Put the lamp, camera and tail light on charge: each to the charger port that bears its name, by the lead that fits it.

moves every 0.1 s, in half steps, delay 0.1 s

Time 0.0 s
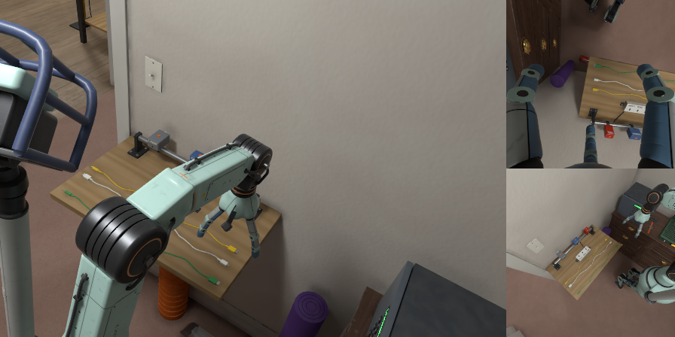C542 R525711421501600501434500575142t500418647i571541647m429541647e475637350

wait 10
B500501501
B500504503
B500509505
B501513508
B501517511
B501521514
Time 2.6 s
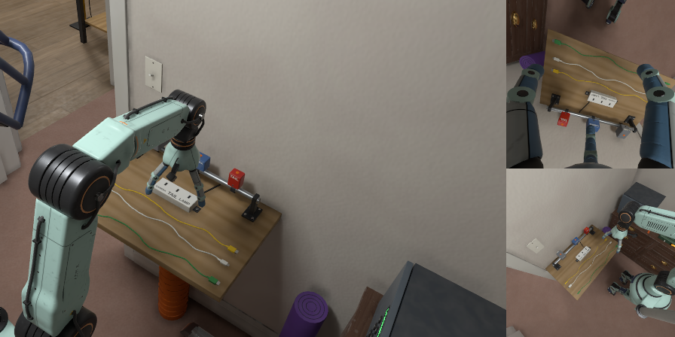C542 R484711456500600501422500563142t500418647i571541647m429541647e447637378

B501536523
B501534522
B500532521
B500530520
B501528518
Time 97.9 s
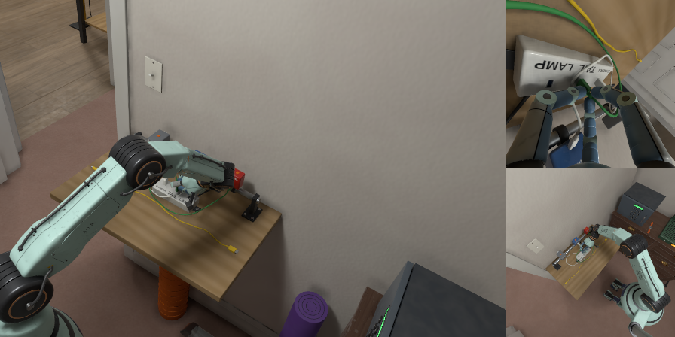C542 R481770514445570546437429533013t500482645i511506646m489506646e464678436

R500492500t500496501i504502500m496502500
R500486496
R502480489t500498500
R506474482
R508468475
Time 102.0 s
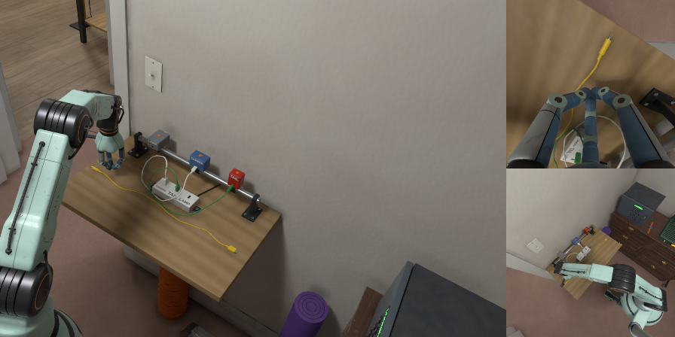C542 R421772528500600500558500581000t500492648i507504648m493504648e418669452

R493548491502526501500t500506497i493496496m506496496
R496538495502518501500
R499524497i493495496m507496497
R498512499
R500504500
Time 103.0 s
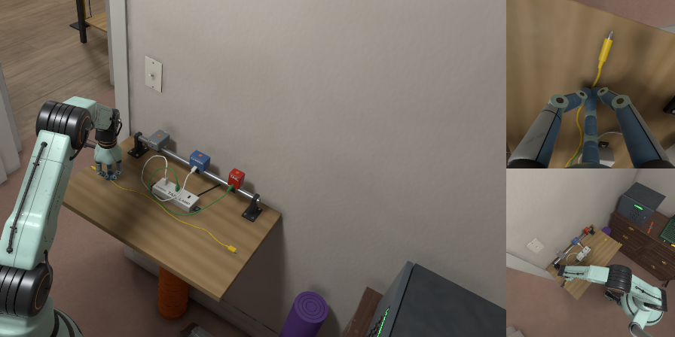C542 R420782527500600500571500570000t500494648i506504648m494504648e418672454

R468502518500498500500
R454502527
R447502531500496500500i492495495
R444504532500496500500
R445504530500496500500
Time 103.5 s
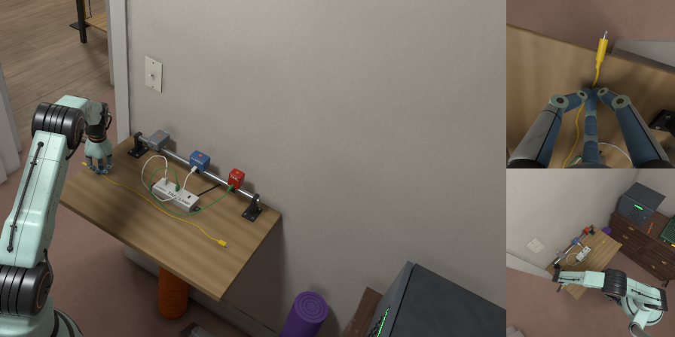C542 R409782533500600500570500572000t500494648i505504648m493504647e413676458

R451504529500496500500
R462504522
R475504515
R489504507
R496504502
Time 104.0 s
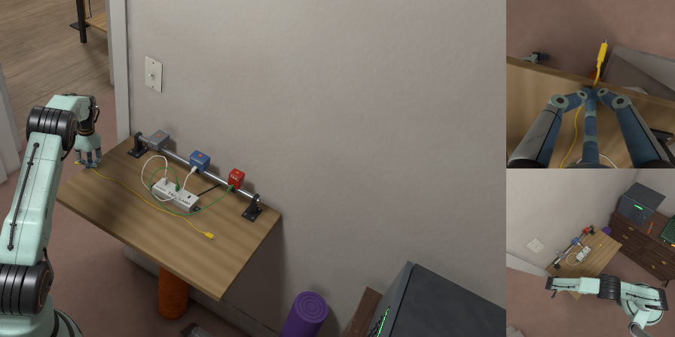C542 R399782539500600500568500573000t500494647i505504647m493504647e407682461

hold
hold
R500500500
hold
hold
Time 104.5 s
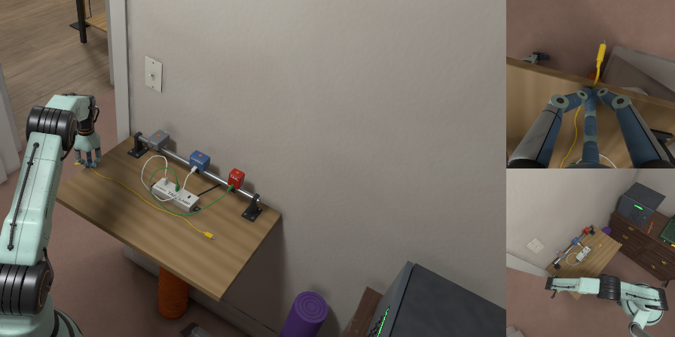C542 R399782539500600500568500573000t500494647i505504648m493503647e407682461

hold
hold
Rt500501498i497497497m504498497
Rt500492499i506502499m495503499
Rt500487499i511505499m490506499
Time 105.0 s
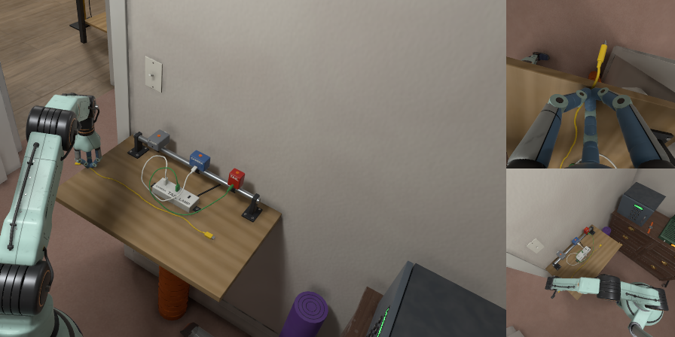C542 R399782539500600500568500573000t500493647i506504648m493504647e407682461

Rt500488500i511506500m490506500
hold
Ri504502500
hold
hold
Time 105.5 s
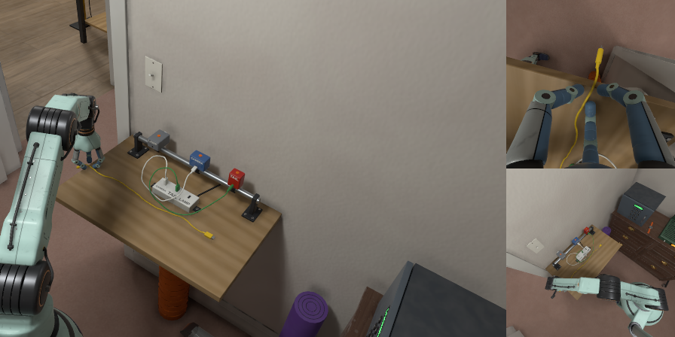C542 R399782539500600500568500573024t500480647i517510647m483510647e407682461

R499496502
R496492502500496500500
R491486504502482501500
R487482506505468503500
R481484509506452506500
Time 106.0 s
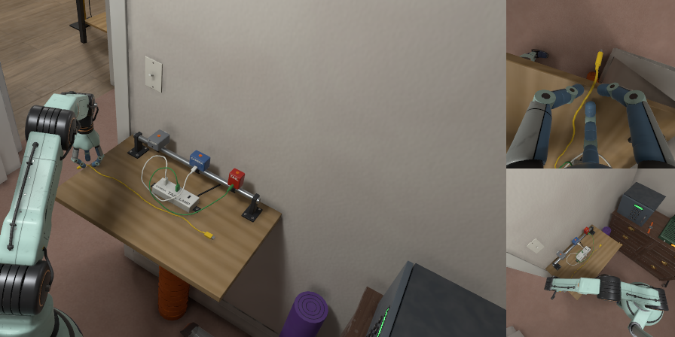C542 R398780539499600501561499579025t500480647i518510647m482510647e407681461

R474490513508440507500
R473496514509434508500
R476496514509436508500
R480496511506452506500
R487498506502470504500
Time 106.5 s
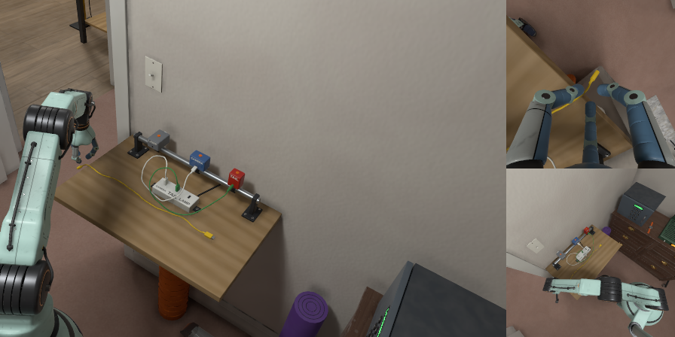C542 R391778543491599506510495599025t500480647i518510647m482510647e406680460

R494500503501486503500
hold
hold
R503496499t500498500i501501500m499501500
R503488499
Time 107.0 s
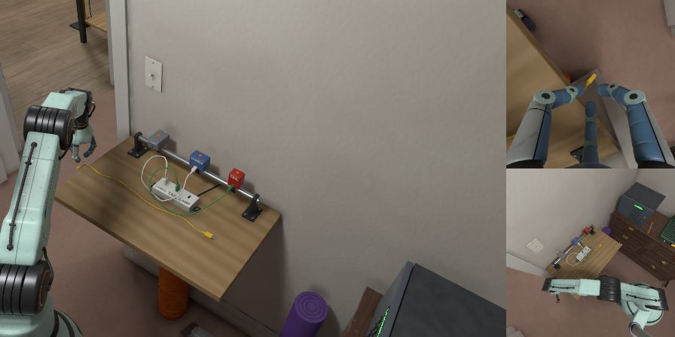C542 R389778544489599506501494600025t500480647i518510647m482510647e406681461

R509478496i501501500m499501500
R517470491
R530460485
R539454481
R539458481
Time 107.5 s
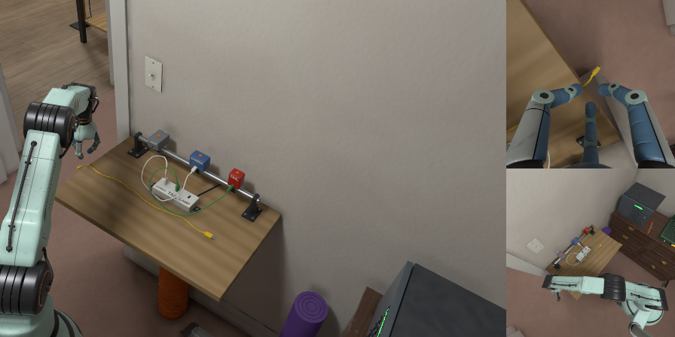C542 R395770541489599506501494600028t500478647i519511647m481511647e408676458

R532468484500500500500
R523476488
R516486493
R506494497
hold
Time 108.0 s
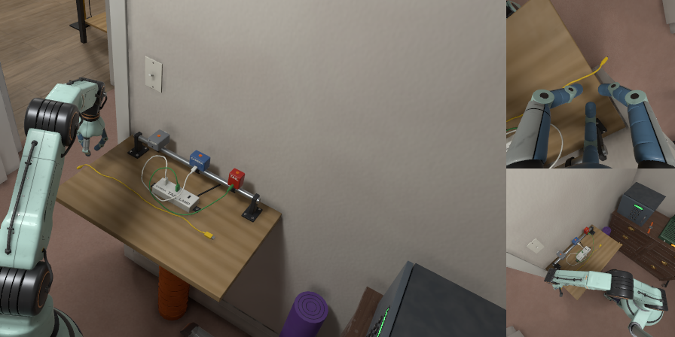C542 R401763538489599507501493600028t500478647i519511647m481511647e412670453

R500500500
hold
R500502500t500502499i499499499m502499499
R494510503t500502500i499499500m501499500
R484518507500498500500
R473532514
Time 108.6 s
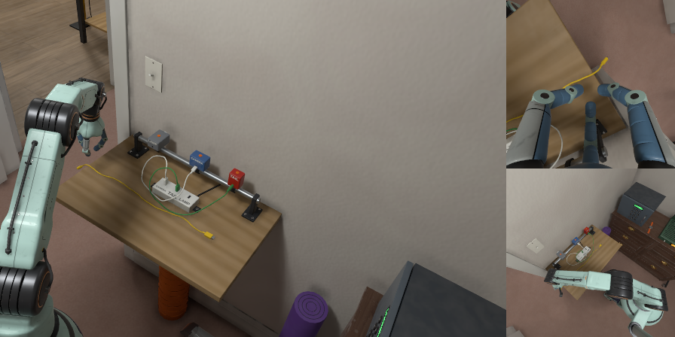C542 R401764538489599506501494600026t500479647i518510646m482510647e412670453

R466546519501498503500
R463554520
R465554521499498502500
R472558516500496500500
R480562511502498501500
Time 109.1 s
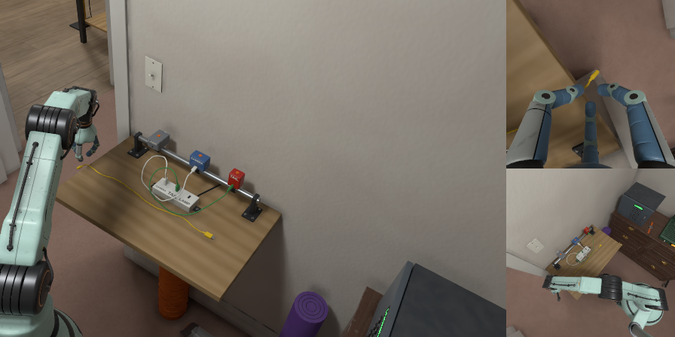C542 R391777543488599505498495600025t500480647i518510647m482510647e408680460

R487556506
R494550503
R495540501
R497528501
R497516501
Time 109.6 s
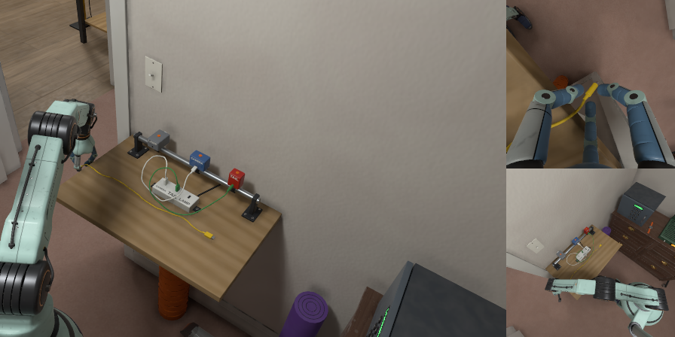C542 R388791545488599506498494600025t500480647i518510647m482510647e406688465

R500510500
hold
R500502500
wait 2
R500502500
R500504500
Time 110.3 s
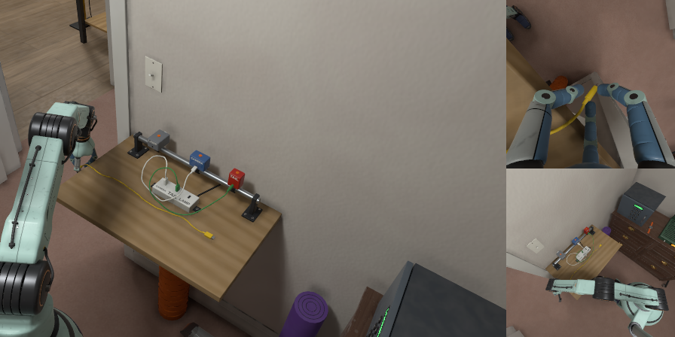C542 R388793545488599506498494600025t500480647i518510647m482510647e406690465

hold
hold
hold
Rt500506500i496498500m505497500
hold
Rt500506500i495497500m505497500
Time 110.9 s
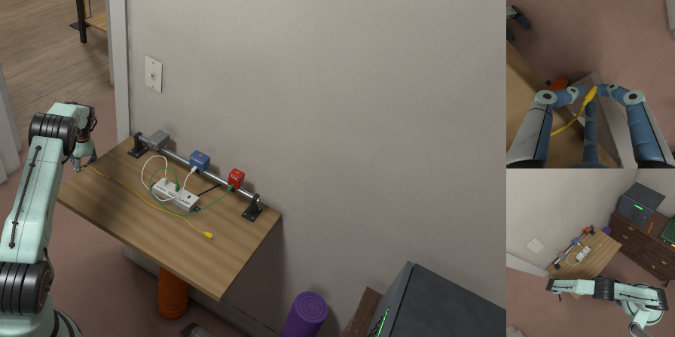C542 R388793545488599506498494600020t500483647i516509647m484509647e406690466

Rt500506500i495497500m505497500
Rt500506500i495497500m505497500
Rt500506500i495497500m505497500
Rt500502498i497499498m503498498
Rt500505497i493496496m507496495
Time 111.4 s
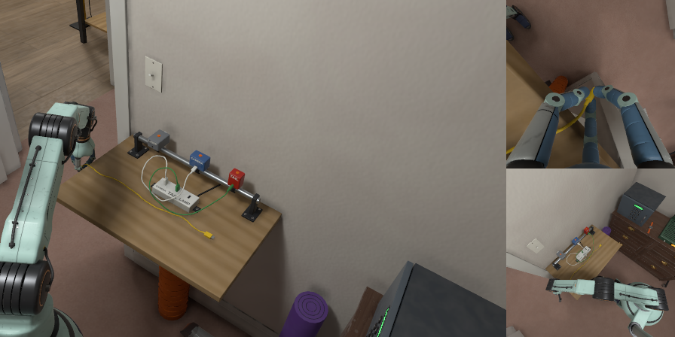C542 R388793545488599506498494600008t500489648i511507648m489506648e406690466

Rt500506496i492496495m509495494
Ri493496496m508495495
Rm507496496
hold
hold
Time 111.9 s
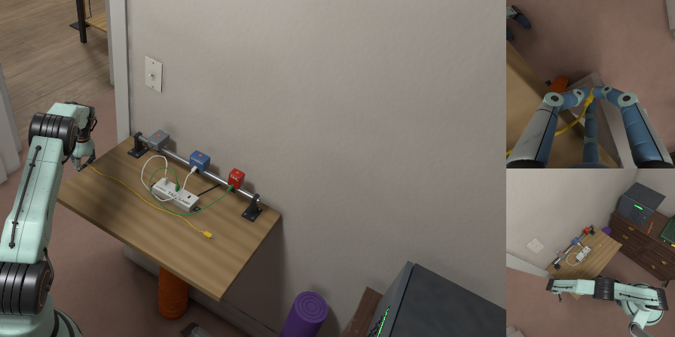C542 R388793545488599506498494600007t500490646i510506647m490506647e406690466

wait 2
R499498502t500508496i489494494m511493494
R499494502t500512493i485491490m516490490
R499480502i484491490
R499464502
R498448503m516490490
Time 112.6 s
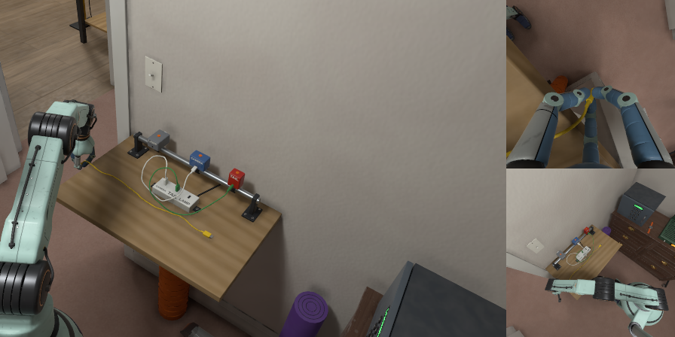C542 R388790545488599506498494600005t500491646i510505646m490506646e406689465

R501434503500504500500
R513424498505512503500
R527420493513520505500
R549420484520530509500
R563420479525540512500
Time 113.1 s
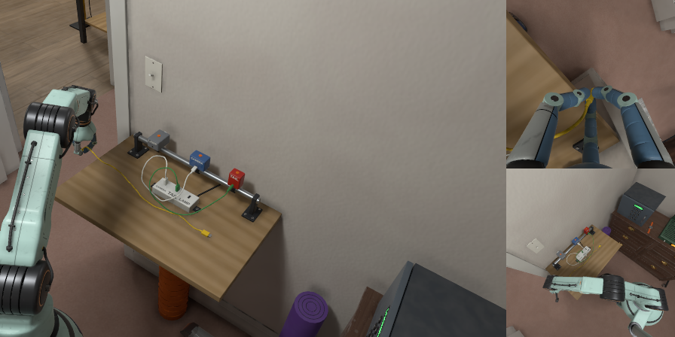C542 R392771545486598514509487599005t500491646i510505646m490506646e408677459

R571422477530548513500
R569430478531550514500
R564446477532550512500
R563466476534548509500
R567488472540548503500
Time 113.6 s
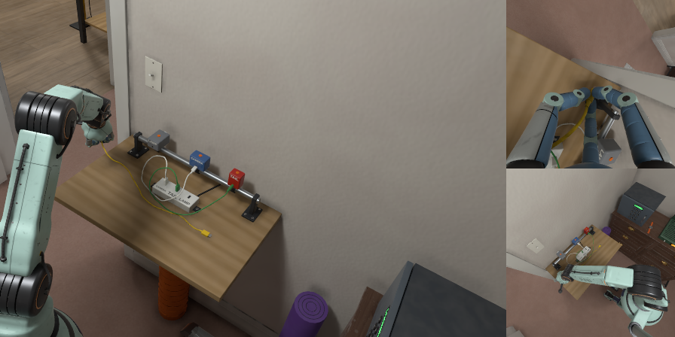C542 R411753539489587549554464577005t500491646i510505646m490506646e416655437

R571504470545546499500
R572510468549548496500
R572514468548550498500
R565516473541556505500t500511494i485492490m516489489
R552514479539558516500
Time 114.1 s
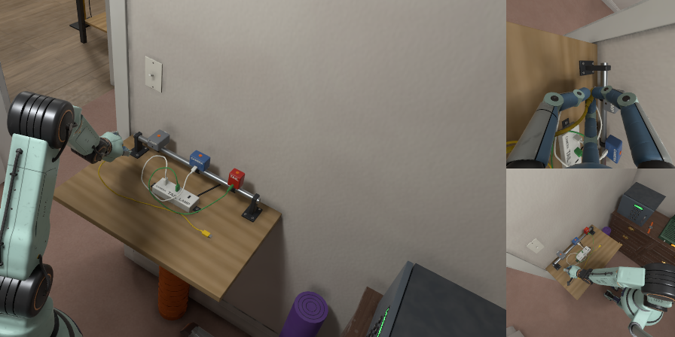C542 R431753532518559579579443525005t500491646i510505646m490506646e418648428

R540516487534550518500
R532520493526540515500
R526524499517528510500
R524526503512518507500
R519522504
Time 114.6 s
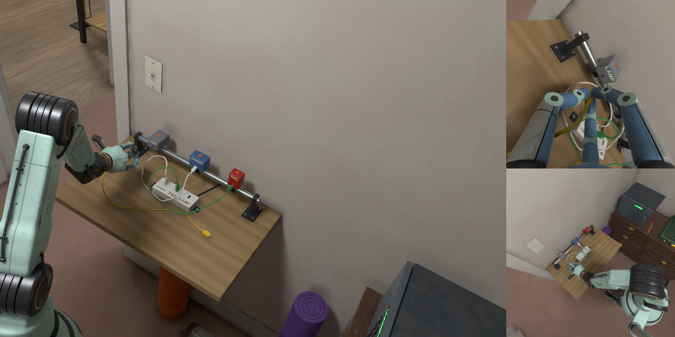C542 R441757529541543580587454480005t500491646i509505646m490505646e417654436

R509516505
R502508504
hold
hold
hold
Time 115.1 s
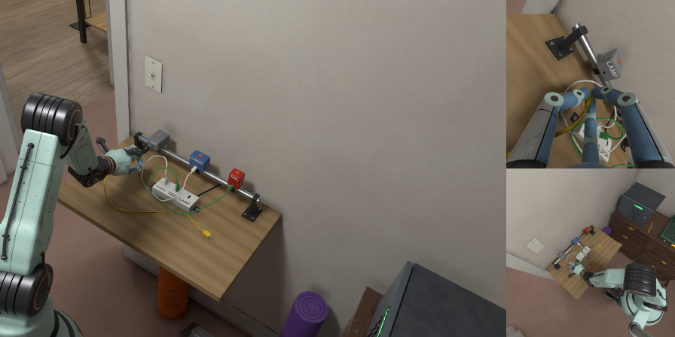C542 R443760530543542580587455477005t500491646i509505646m490505646e418657440

hold
R504500505503502499500
R510502515504502498500
R518502529505502496500
R523502536508502495500
R519504530506502497500
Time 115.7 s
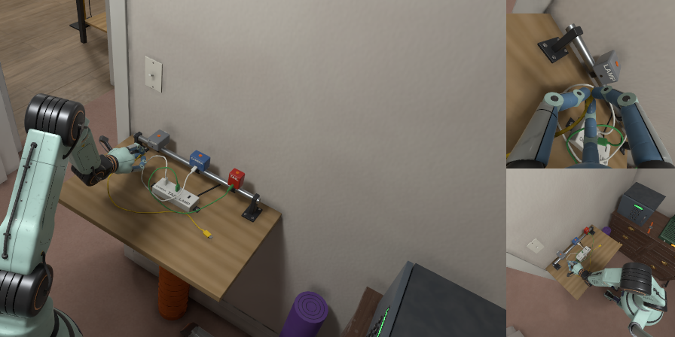C542 R446760534545539581585454475005t500491646i509505646m490505646e419659442

R513504517504502498500
R505500508
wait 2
R500500500
R502498501
R502496508
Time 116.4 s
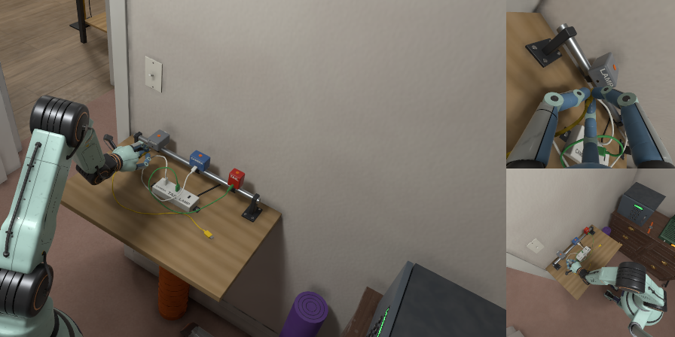C542 R448760538546536581584454473005t500491646i509505646m490505646e420662445

R502496513
R502498513
R502500508500498500500
R504500505
R504500505
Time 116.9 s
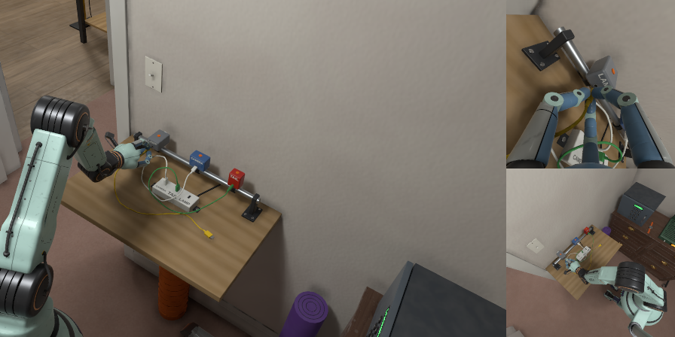C542 R449760540546536581584454473005t500491646i509505646m490505646e420663446

R503500506
R504498509
R506498510
R508500510t499512494i486493491
R507500509
